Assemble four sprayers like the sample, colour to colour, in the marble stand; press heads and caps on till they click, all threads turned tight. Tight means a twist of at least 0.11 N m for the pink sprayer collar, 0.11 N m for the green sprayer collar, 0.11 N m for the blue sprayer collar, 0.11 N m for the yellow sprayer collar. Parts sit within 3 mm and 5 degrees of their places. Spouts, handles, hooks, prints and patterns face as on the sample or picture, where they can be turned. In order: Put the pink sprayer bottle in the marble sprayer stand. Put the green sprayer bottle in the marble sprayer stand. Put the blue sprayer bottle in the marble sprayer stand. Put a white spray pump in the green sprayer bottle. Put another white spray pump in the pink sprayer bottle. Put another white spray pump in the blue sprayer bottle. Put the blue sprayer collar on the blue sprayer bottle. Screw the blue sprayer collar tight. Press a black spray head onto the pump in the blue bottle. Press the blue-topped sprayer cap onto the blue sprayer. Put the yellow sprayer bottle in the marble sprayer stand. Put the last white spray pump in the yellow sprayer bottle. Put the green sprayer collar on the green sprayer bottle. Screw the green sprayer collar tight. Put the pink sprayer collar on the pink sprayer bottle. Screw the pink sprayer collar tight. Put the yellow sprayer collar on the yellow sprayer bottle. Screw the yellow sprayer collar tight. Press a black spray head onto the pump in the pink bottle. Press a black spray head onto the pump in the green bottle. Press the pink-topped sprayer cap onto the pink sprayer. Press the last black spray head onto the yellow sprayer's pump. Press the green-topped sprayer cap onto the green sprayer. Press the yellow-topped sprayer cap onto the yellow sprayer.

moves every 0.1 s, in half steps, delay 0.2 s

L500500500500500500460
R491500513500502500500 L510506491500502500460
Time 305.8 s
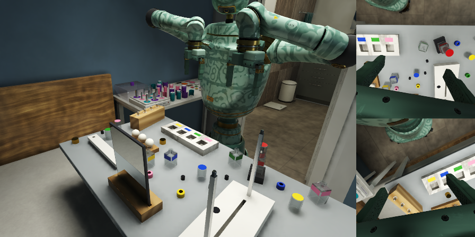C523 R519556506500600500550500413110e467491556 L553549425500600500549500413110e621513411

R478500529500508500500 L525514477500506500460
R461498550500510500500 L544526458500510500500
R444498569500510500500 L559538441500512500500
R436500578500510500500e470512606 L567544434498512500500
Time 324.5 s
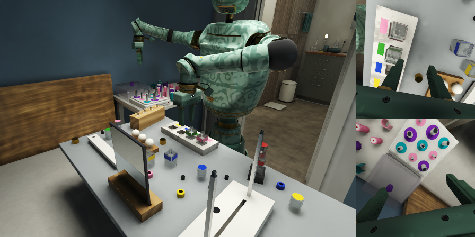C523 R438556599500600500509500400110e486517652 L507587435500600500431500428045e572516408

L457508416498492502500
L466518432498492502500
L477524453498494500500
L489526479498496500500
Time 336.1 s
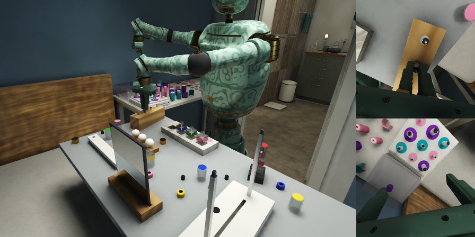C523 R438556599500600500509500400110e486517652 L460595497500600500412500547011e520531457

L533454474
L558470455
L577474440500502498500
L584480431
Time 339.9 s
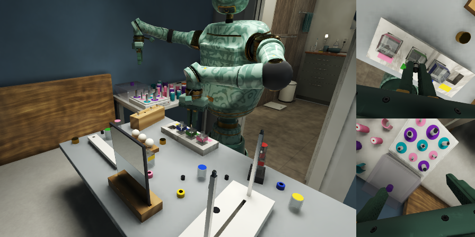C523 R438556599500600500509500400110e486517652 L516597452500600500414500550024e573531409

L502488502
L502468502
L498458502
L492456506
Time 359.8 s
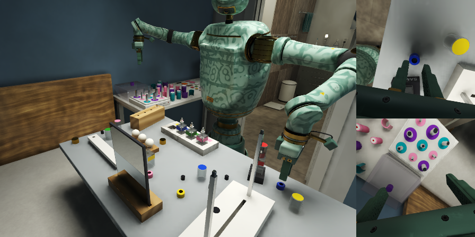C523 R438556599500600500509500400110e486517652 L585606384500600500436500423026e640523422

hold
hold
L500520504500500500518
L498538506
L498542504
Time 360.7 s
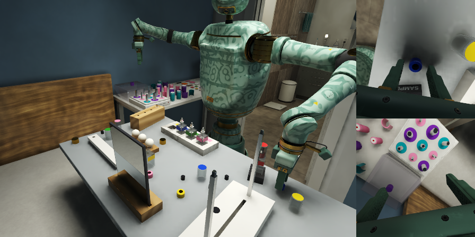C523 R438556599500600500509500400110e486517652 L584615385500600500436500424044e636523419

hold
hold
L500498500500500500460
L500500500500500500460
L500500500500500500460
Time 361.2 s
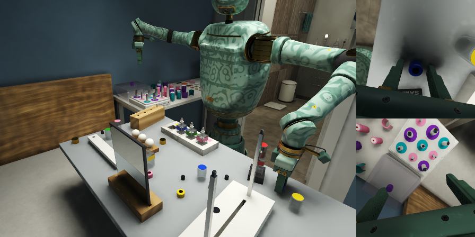C523 R438556599500600500509500400110e486517652 L585617385500600500436500424044e635523419

L500500502500500500490
L500486502500500500490
L502464500500500500490
L502436500
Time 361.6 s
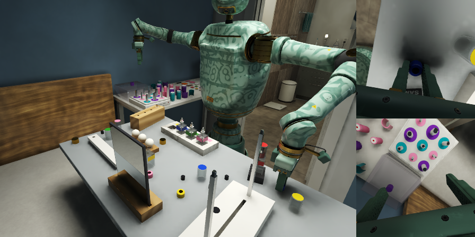C523 R438556599500600500509500400110e486517652 L585617385500600500435500424024e636523419

L500412502500496500500e533500522
L496400506500490500500e529502522
L491398511502482500500e517498517
L481404519502474500500
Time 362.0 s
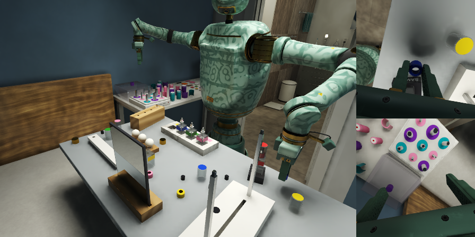C523 R438556599500600500509500400110e486517652 L584601385500600499437499422024e642523424

L470410530502468500500
L460418540500464500500
L451428549500460500500
L441440557502458500500
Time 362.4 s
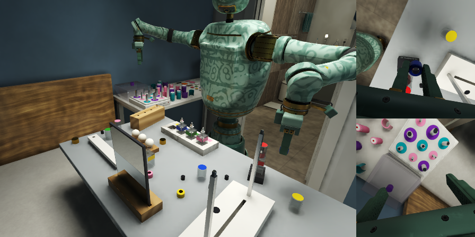C523 R438556599500600500509500400110e486516652 L580583389499600500451499413024e643521425

L435452564504456500500
L432462570502454500500
L430472572502452500500
L428480572502454502500
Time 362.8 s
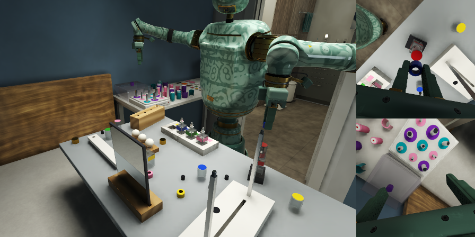C523 R438556599500600500509500400110e486516652 L566568403500600499486499401024e635518418

L426488574502454502500
L426496576502452500500
L426502576502452500500
L426506574502454502500e403498475
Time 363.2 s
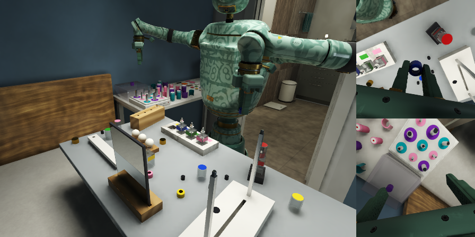C523 R438556599500600500509500400110e486516652 L552564416500600499517500401024e624518412

L426510574500454502500e403494479
L428514574500452502500
L428520572502452502500
L428526572502452502500
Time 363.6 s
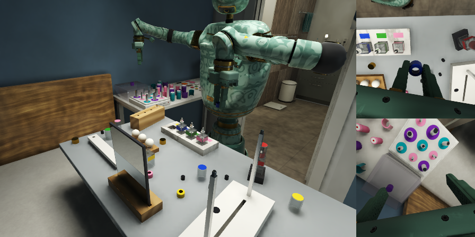C523 R438556599500600500509500400110e486517652 L536566433500600500550499414024e602518406

L430532570500452502500
L432538568500452502500
L435546566502452502500
L443554557502452502500
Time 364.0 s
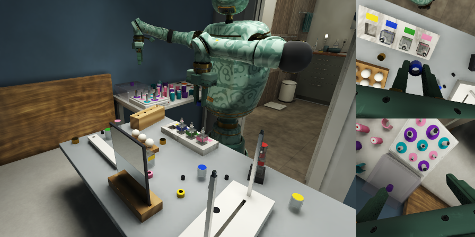C523 R438556599500600500509500400110e486517652 L520572448501600499578499437024e579517407

L454560543500454502500
L471554528500464502500
L487540513500478502500
L496524502500490502500
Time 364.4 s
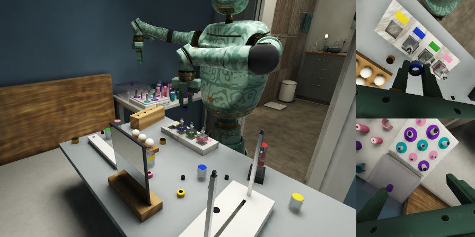C523 R438556599500600500509500400110e486517652 L508583460501600500595499468024e560521412

hold
hold
hold
L500506506
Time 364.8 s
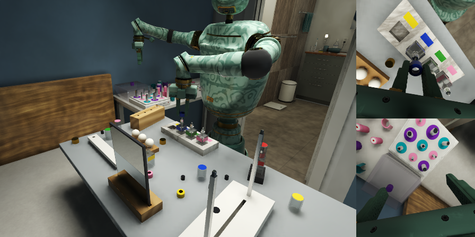C523 R438556599500600500509500400110e486517652 L506589462500600500598500478024e558524413

L501516512
L501522510e494522506
L500526502
L500524500
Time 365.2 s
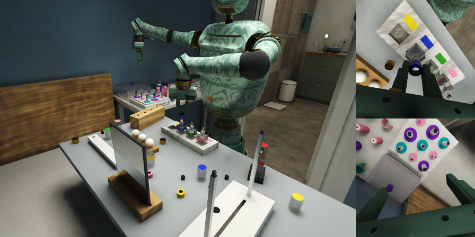C523 R438556599500600500509500400110e486517652 L506591464500600500598500478024e557525414

L500520500
L500514500
L502510500
L502508500
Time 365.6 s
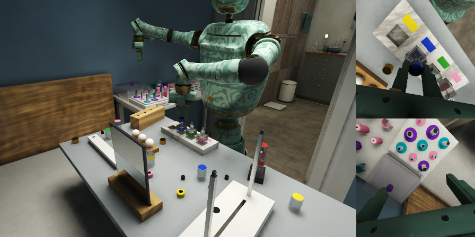C523 R438556599500600500509500400110e486517652 L505597464500600500598500478024e557530415

L502506500
L500504500
hold
hold
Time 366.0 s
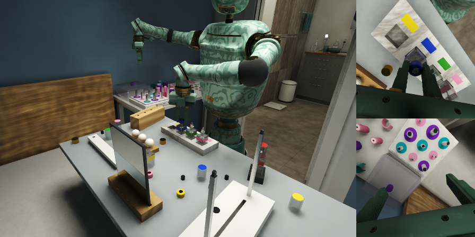C523 R438556599500600500509500400110e486517652 L506598464500600500598500478024e557531415

L500502500500546500500
L500502500500592500500
L502502500500608500500
L502502500498610502500
L502502500498612500500
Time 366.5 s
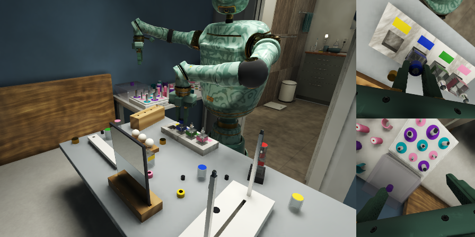C523 R438556599500600500509500400110e486517652 L506598464501600500585500447024e557532415

L500502500500612500500
L500502500500610500500e508526504
L500502500500610500500
L500502500500610500500
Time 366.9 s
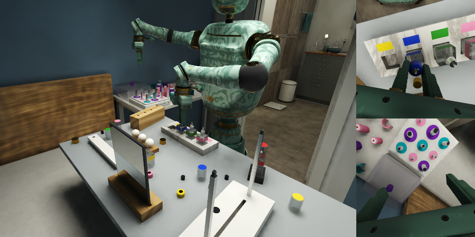C523 R438556599500600500509500400110e486517652 L506598464500600500517500401024e558535415

L502502500500610500500
L502502500498610500500
L502502500498612500500
L502502500500612500500
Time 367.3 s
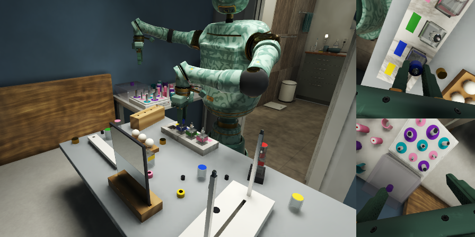C523 R438556599500600500509500400110e486517652 L506598464500600500431500427024e560540416

L502502500500610500500e506526506
L500502500500610500500
L500502500500610500500
L502502500498610500500
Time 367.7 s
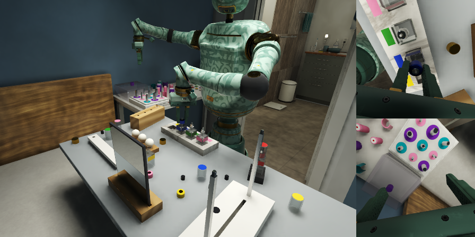C523 R438556599500600500509500400110e486517652 L506598464500600500400500492024e561543416

L502502500498610500500
L500502500500612500500
L500502500500610500500e505526510
L502502500498610500500
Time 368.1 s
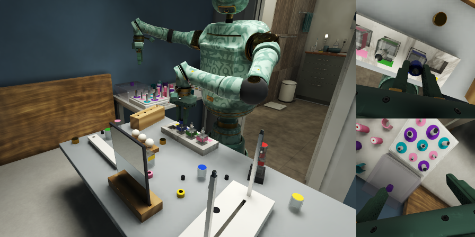C523 R438556599500600500509500400110e486517652 L506598464500600500427500569024e561547417

L502502500498612500500
L500502500500610500500
L500502500500610500500e503526512
L500502500498610500500
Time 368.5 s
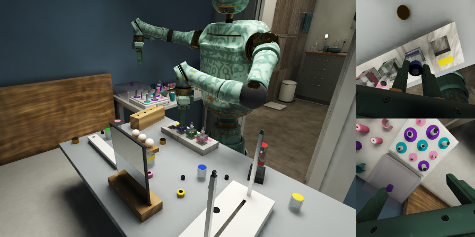C523 R438556599500600500509500400110e486517652 L506598464500600500503500600024e562551419

L500502500498604500500
L500502500500582500500
L502502500500552500500
L502502500500526500500
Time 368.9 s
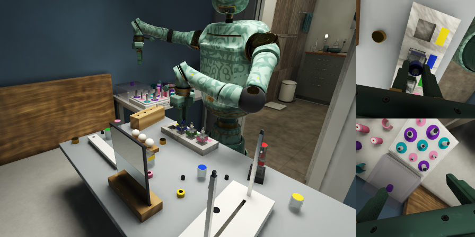C523 R438556599500600500509500400110e486517652 L506598464500600500575500566024e562556421

hold
hold
L500502500498500500512
hold
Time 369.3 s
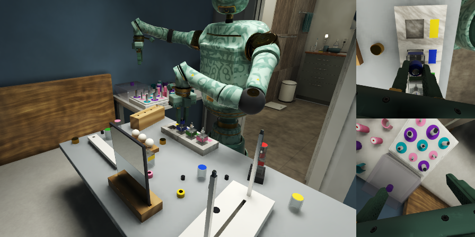C523 R438556599500600500509500400110e486517652 L506598464500600500589500546024e563557422

hold
hold
L502498500500492500500
L502498500500454502500e502498498
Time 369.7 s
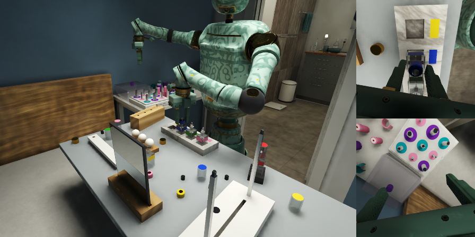C523 R438556599500600500509500400110e486517652 L505599464501600499589500546036e562557422

L500500500502412502500
L500500500502392500500
L500498500500390500500
L500498500500388500500
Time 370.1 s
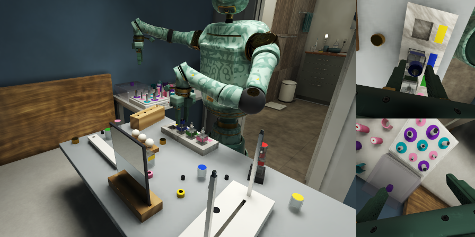C523 R438556599500600500509500400110e486517652 L506599464500600500559500580036e562555420

L502498500500388500500e498484492
L502500500500388500500
L500500500502388502500
L500498500502390502500
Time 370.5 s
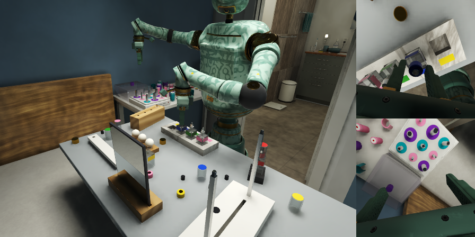C523 R438556599500600500509500400110e486517652 L506599464500600500489500599036e562551419

L500498502500390500500
L502500502500388500500
L500500500502388500500
L500498500502390500500e498488496
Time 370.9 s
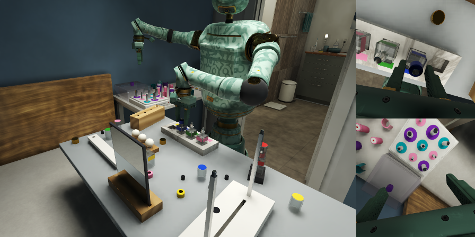C523 R438556599500600500509500400110e486517652 L506599464500600500418500557036e561547417

L502498500500390500500
L502498500500390500500
L500500500502390500500
L500500500502388500500
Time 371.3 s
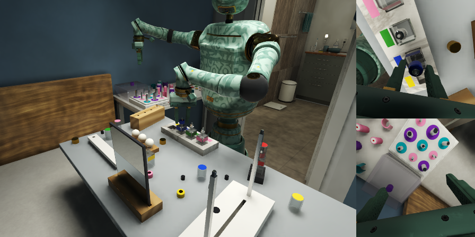C523 R438556599500600500509500400110e486517652 L506599464499600500403499476036e560543416

L500498498500388500500
L500498500500390500500e498488498
L500500502502388500500
L502500500502388500500
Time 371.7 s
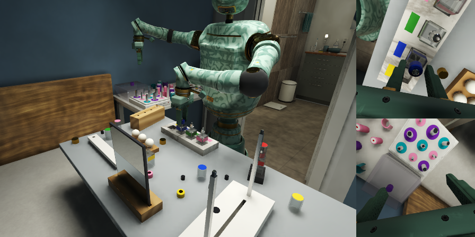C523 R438556599500600500509500400110e486517652 L506599464500600500454500411036e559538415

L502498500500388500500
L502498500500390500500
L500500500500390502500
L500500500500390502500
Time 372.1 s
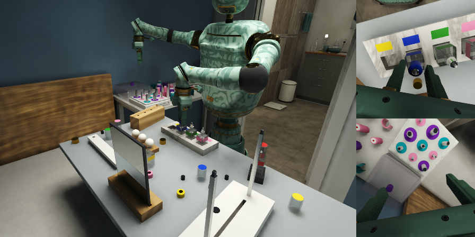C523 R438556599500600500509500400110e486517652 L506599464500600500537500407036e558535415

L502498500502398500500
L502498502502436500500
hold
hold
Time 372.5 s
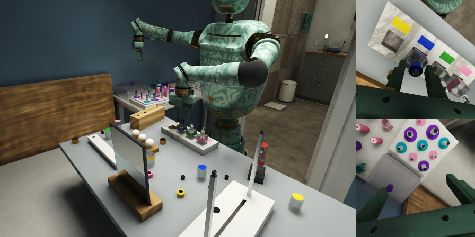C523 R438556599500600500509500400110e486517652 L506599464500600500593500464036e557531415

hold
L500500500500500500464
hold
hold
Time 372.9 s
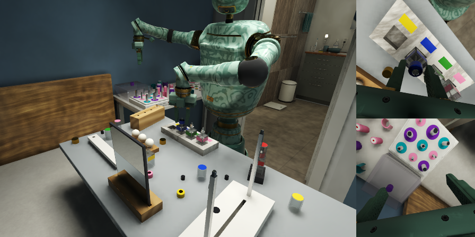C523 R438556599500600500509500400110e486517652 L506599464500600500596500473024e557531415

hold
L502500500500526500500e504510500
L502500500500570500500
L502500500500598500500
